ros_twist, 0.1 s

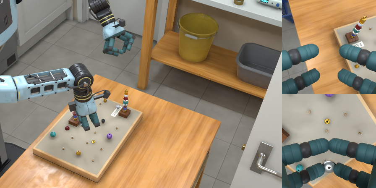R 554 -80 1020, 8 7 -99, 76 -64 2, 0, tips 19 -7 108, 19 7 108, -19 13 109, -19 -13 109. L 528 242 1104, 66 -24 -71, -34 -94 0, 22, tips 19 19 109, 19 -19 109, -19 -19 109, -19 19 109. Base. Camera 1072 -955 2086, -27 70 -67, 90 42 8

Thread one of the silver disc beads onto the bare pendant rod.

right_twist: {linear: {x: -0.162, y: 0.146, z: 0.056}, angular: {x: 0.00, y: 0.00, z: 0.00}}
right_gripper: {position: 0.000}
right_thumb: {thumb_x: 0.000, thumb_y: 0.000, thumb_z: 0.000}
right_index: {index_x: 0.000, index_y: 0.000, index_z: 0.000}
right_middle: {middle_x: 0.000, middle_y: 0.000, middle_z: 0.000}
right_ring: {ring_x: 0.000, ring_y: 0.000, ring_z: 0.000}
left_twist: {linear: {x: 0.002, y: 0.003, z: -0.001}, angular: {x: 0.00, y: 0.00, z: 0.00}}
left_gripper: {position: 0.022}
left_thumb: {thumb_x: 0.000, thumb_y: 0.000, thumb_z: 0.000}
left_index: {index_x: 0.000, index_y: 0.000, index_z: 0.000}
left_middle: {middle_x: 0.000, middle_y: 0.000, middle_z: 0.000}
left_ring: {ring_x: 0.000, ring_y: 0.000, ring_z: 0.000}
cmd_vel: {linear: {x: 0.000, y: 0.000}, angular: {z: 0.00}}
